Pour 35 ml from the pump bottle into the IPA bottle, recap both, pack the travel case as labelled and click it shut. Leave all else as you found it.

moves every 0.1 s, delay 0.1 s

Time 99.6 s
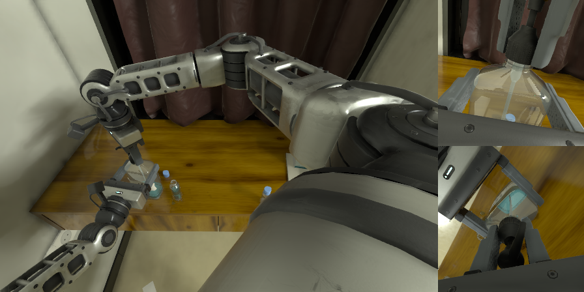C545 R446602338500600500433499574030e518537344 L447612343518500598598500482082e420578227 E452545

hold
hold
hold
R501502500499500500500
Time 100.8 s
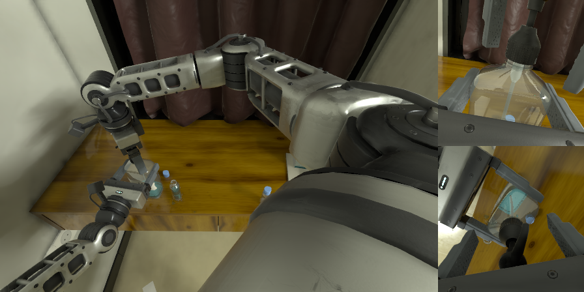C545 R447603337500600500441500581092e518538344 L448612343518500598598500482082e420578227 E452545

R500500500500480500500
R500500500500467500500
R500500500500456500500
R500500500500450500500
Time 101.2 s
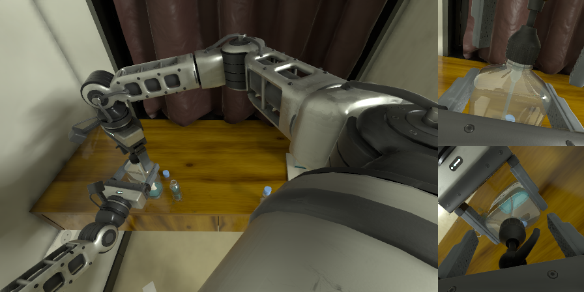C545 R447603337500600500416500554092e518538344 L448612343518500598598500482082e420578227 E452545

R500500500500448500500
R500500500500448500500
R500500500500448500500
R500500500500448500500
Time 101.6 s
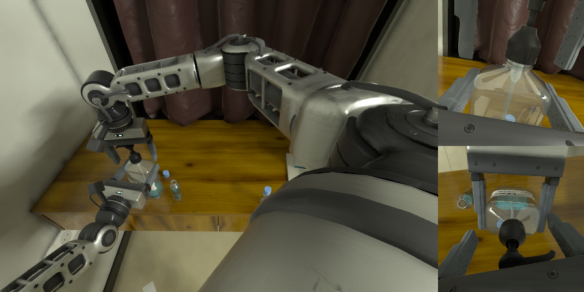C545 R447603337500600500402500480092e518538344 L448612343518500598598500482082e420578227 E452545

R500500500500448500500
R500500500500448500500
R500500500500448500500
R500500500500448500500
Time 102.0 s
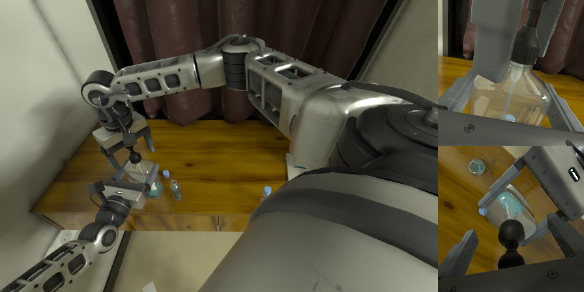C545 R447603337500600500444500417092e518538344 L448612343518500598598500482082e420578227 E452545

R500499500500448500500e499497500
R500499500500448500500
R500500500500448500500
R500501500500449500500
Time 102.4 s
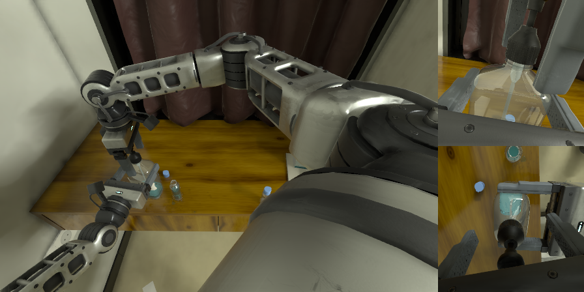C545 R447603337500600500519500402092e518537344 L447612343518500598598500482082e420578227 E452545

R500500500500449500500
R500500500500448500500
R500500500500448500500
R500500500500448500500
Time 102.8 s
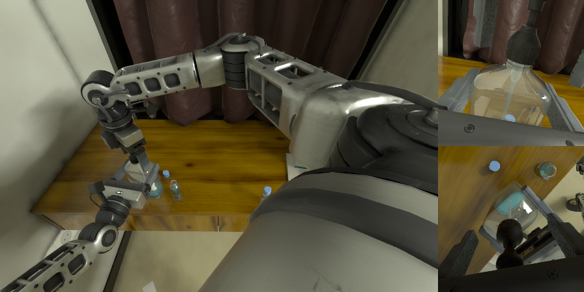C545 R447603337500600500582500443092e518537344 L447612343518500598598500482082e420578227 E452545

R500500500500448500500e499497500
R500500500500448500500
R500499500500448500500
R500500500500448500500
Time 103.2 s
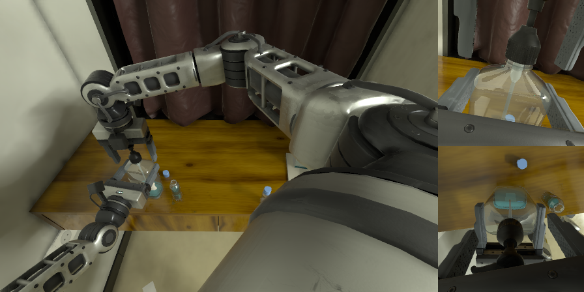C545 R447603338500600500599500516092e518536344 L448612343518500598598500482082e420578227 E452545

R500500500500448500500
R501500500500448500500
R501500500500449500500
R500500500500457500500
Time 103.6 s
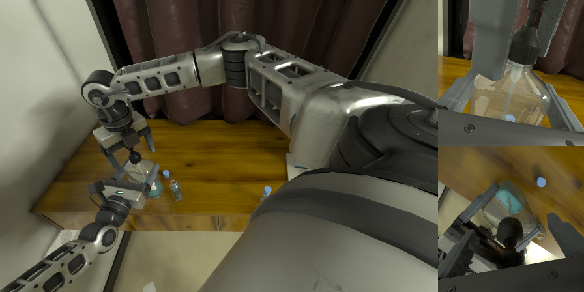C545 R447603338500600500559500581092e518537344 L448612343518500598598500482082e420578227 E452545

R499500500500468499500
R500500499500482499500
R500500499500493500500
hold
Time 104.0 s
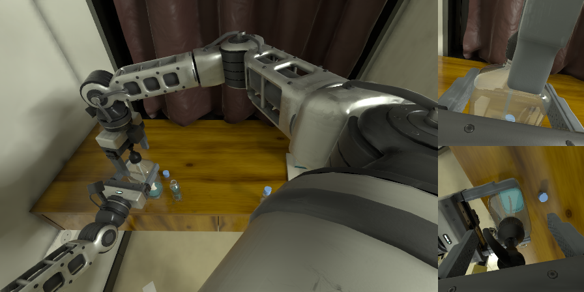C545 R447603337501600500522500597092e518537344 L447612343518500598598500482082e420578227 E452545

hold
hold
hold
R500500500500500500460
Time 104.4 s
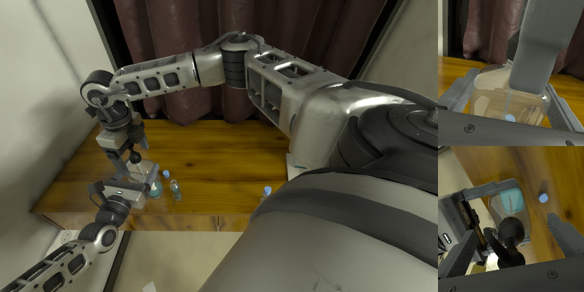C545 R447603337500600500522500598092e518537344 L447612343518500598598500482082e420578227 E452545

R500500500500500500460
R500500500500500500460
R500500500500500500467
hold
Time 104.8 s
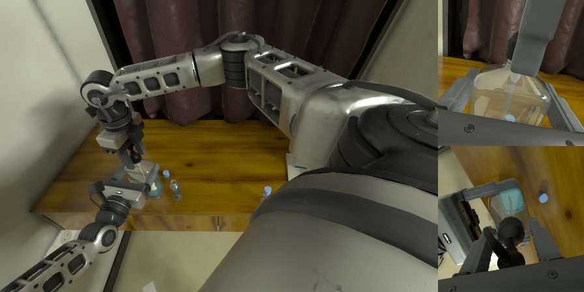C545 R447603337500600500522500598032e518537344 L447612343518500598598500482082e420578227 E452545

hold
R500500500500506500500
R500500500500516500500
R500500500500529500490e499496500
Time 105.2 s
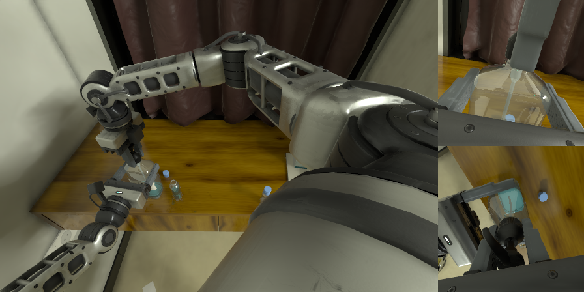C545 R447603337500600500528500596030e518537344 L448612343518500598598500482082e420578227 E452545

R500500500500541500500
R500500500500548500500
R500500500500551500500
R501500501500552500500
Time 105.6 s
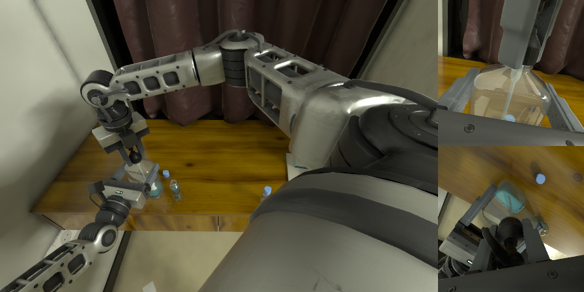C545 R447603337500600500579500562030e518536344 L448612343518500598598500482082e420578227 E452545

R501500501500551500500
R501500501500551500500
R500500500500551499500
R501501500500552499500
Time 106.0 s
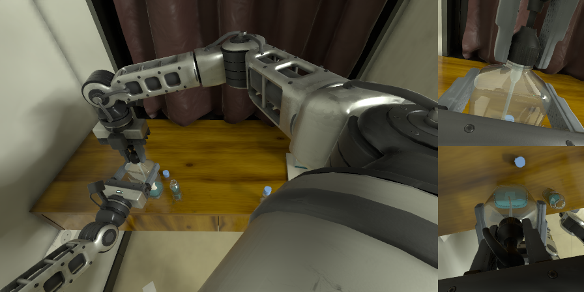C545 R447603337499600499599501490030e518537344 L448612343518500598598500482082e420578228 E452545

R501501500500552499500
R501500500500551499500
R501500500500551499500e500497500
R501500500500551499500
